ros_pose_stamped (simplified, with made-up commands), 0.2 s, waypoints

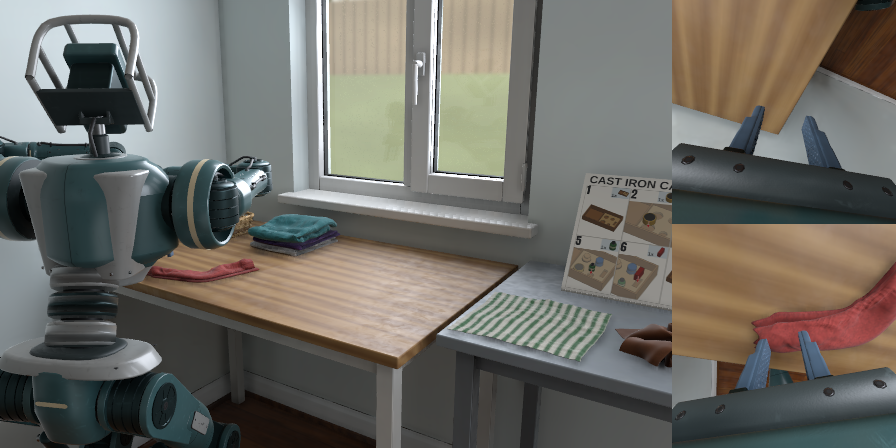R 395 73 823, 0 -7 -100, 4 -100 7, 35. L 431 253 884, 8 26 -96, -96 27 -1, 47. Base. Camera -1077 -688 1291, 95 18 -24, 18 -98 -1
right_pose: {position: {x: 0.3945, y: 0.0729, z: 0.8232}, orientation: {x: 0.999, y: 0.019, z: -0.001, w: 0.034}}
right_gripper: {position: 0.0354}
left_pose: {position: {x: 0.4305, y: 0.2532, z: 0.8843}, orientation: {x: -0.599, y: 0.789, z: 0.079, w: 0.110}}
left_gripper: {position: 0.0469}
base: {forward: 0.0000, left: 0.0000, turn_left: 0.000}

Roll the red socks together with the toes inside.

right_pose: {position: {x: 0.3915, y: 0.0828, z: 0.8182}, orientation: {x: 0.999, y: -0.034, z: 0.000, w: 0.039}}
left_pose: {position: {x: 0.4307, y: 0.2542, z: 0.8843}, orientation: {x: -0.599, y: 0.789, z: 0.079, w: 0.110}}
base: {forward: 0.0001, left: -0.0001, turn_left: 0.000}
